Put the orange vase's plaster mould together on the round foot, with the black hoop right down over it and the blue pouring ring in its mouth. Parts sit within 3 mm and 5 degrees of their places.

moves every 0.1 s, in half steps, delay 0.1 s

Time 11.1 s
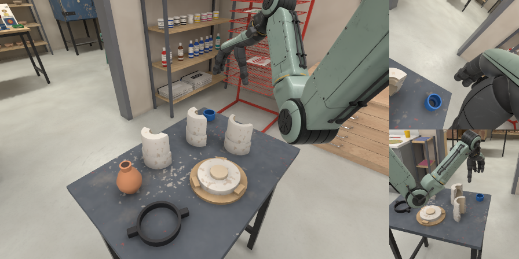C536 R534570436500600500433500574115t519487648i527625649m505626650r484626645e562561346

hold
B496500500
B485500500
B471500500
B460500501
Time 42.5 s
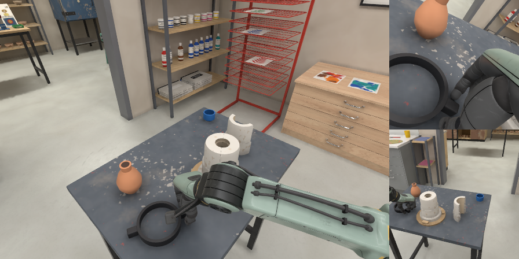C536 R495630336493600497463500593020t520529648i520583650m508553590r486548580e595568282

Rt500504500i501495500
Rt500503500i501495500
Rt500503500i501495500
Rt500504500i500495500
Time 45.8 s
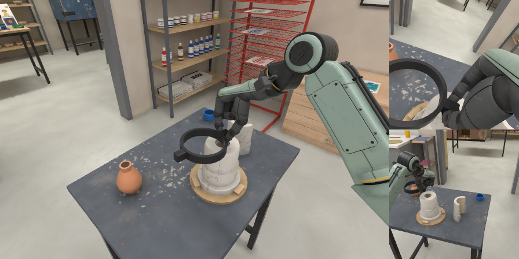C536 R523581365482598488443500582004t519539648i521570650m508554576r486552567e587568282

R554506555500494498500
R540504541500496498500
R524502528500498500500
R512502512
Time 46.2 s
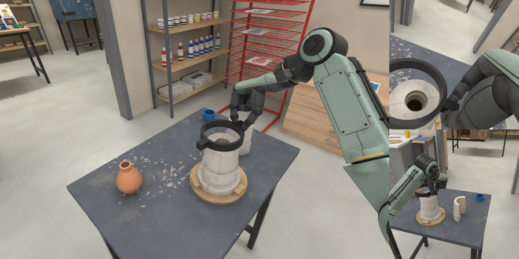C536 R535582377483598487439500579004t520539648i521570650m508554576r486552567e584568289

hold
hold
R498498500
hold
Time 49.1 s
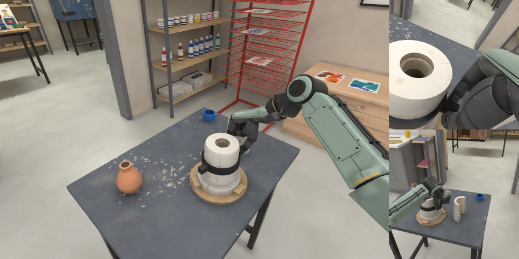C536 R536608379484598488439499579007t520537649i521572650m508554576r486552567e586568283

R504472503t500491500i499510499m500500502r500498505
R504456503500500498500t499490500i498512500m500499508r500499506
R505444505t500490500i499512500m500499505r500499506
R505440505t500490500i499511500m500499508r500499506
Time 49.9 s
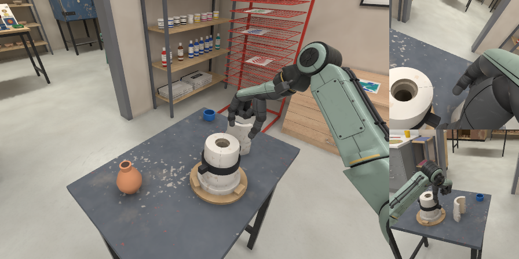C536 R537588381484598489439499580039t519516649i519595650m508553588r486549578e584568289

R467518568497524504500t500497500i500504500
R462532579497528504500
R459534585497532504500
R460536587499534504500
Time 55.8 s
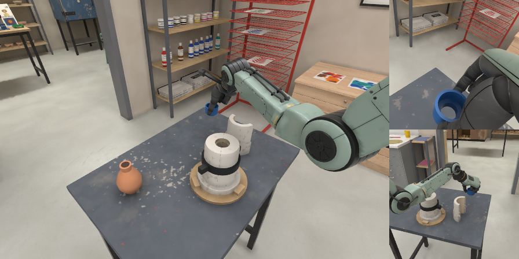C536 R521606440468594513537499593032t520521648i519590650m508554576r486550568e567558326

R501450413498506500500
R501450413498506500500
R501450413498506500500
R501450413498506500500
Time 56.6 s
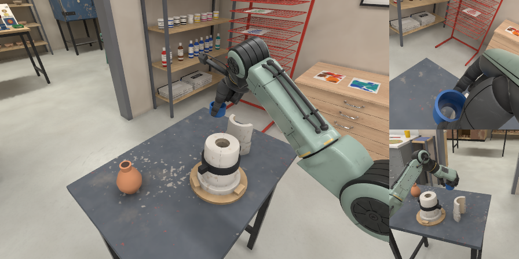C536 R522583401469594517546499589032t520521648i519590650m508554576r486552567e575567300

R501480403498506500500
R501490401498506500500
R500500407498506500500
R500506421496506499500
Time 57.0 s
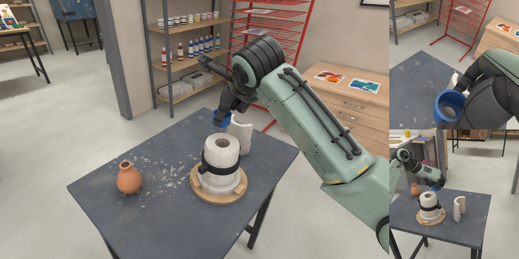C536 R522579379470594519551499586032t520521648i519590650m508554576r486552567e581568289

R501508441496504499500
R500508462498502500500
R499508478
hold
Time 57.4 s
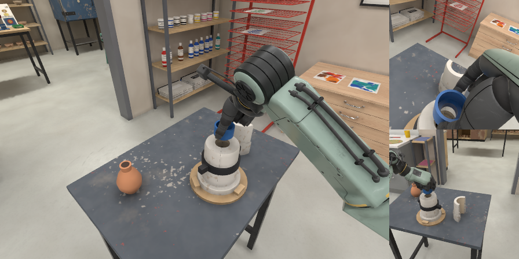C536 R522581367471594519553499585032t520521648i519590650m508554576r486552567e587568283

R500500498
hold
hold
R500512500500500502500
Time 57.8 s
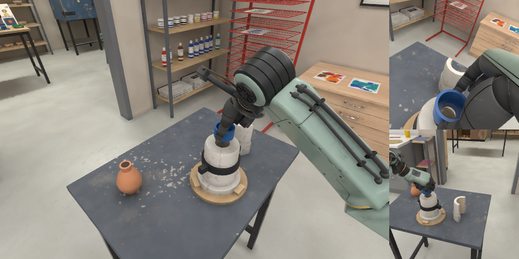C536 R522581367471594518553500585032t520521648i519590650m508554576r486552567e588568283

R500522502
R500524502502500502500
R500522500t500513498
R500518500
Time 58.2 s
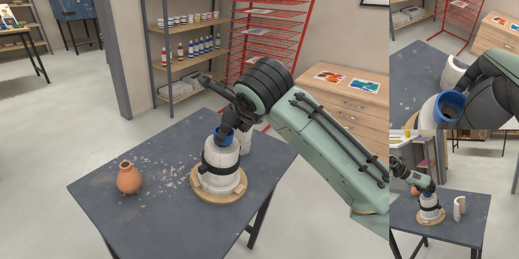C536 R522585367470593519553500585032t520521648i519590650m508554576r486552567e590568282

R500514500
hold
R500502500
hold
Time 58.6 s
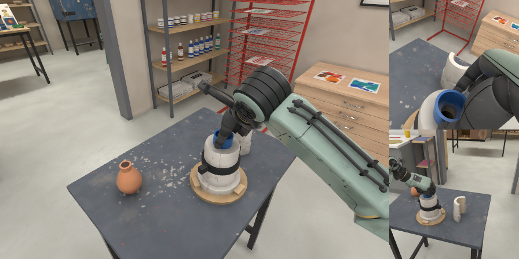C536 R522588367469593519553500585032t519521648i519590650m508554576r486552567e591568281

hold
R500500500t500510499i501490499
R500502500t500503500i500497500
Rt500499500i500501500
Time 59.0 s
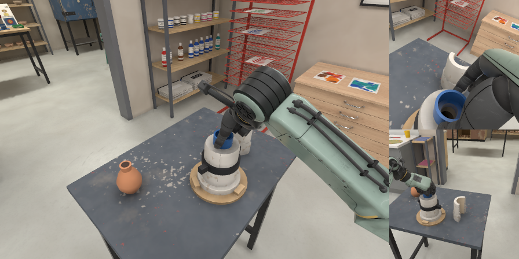C536 R522588367469593519553500585032t519521648i519590650m508554576r486552567e591568281

hold
Rt500499500i500501500
R500498500t500499500
R500488500t500497500i500503500
R500476500t500494500i500507500m500499504r500498504
R500460500t500491500i500510500m500498508r500497507
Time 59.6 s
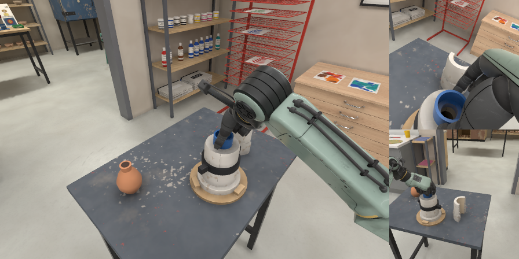C536 R522587367469593519553500585036t519518649i519593650m508554576r486552567e591568281

R504446503t500490500i500510500m500498509r500497508
R510436516t500489500i500510500m500500507r500499507
R516432529t500489500i500510500m500501505r500500505
R519438533t500489500i500511500m500501504r500500503
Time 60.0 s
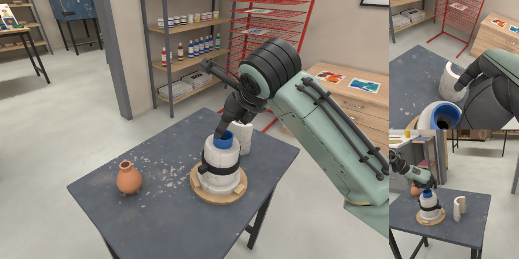C536 R523576368469593519553500585053t519507649i519605650m508552586r486549576e586568284

R520448529t501489500i501510500r500500502
R513464520t501493500i501507500
R508478513i500503500
R503490507
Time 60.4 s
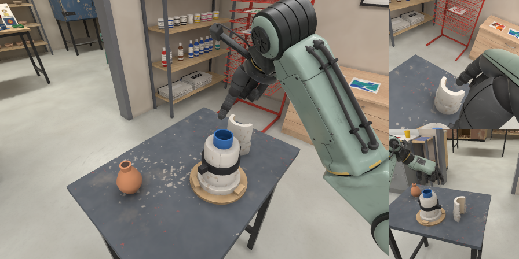C536 R527564374469593519553500585074t519493649i520619650m508553589r486549579e580568290

R502496502
hold
hold
hold
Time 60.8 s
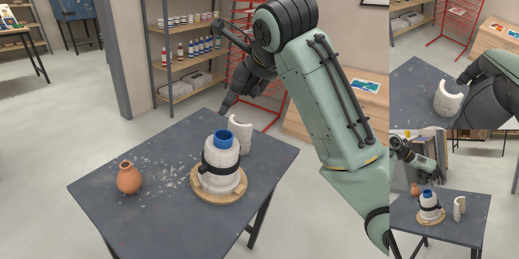C536 R528563375469593519553500585075t520492649i519620650m508553590r486549579e579568292

hold
hold
hold
hold
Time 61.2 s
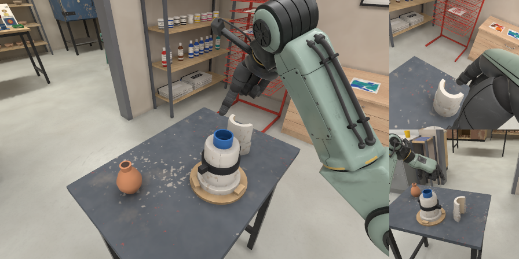C536 R528563375469593519553500585075t520492649i519620650m508553590r486549579e579568291

hold
hold
hold
hold
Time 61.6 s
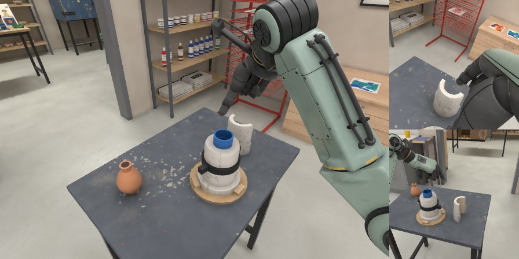C536 R528563375469593519553500585075t520492649i519620650m508553590r486549579e579568291

done
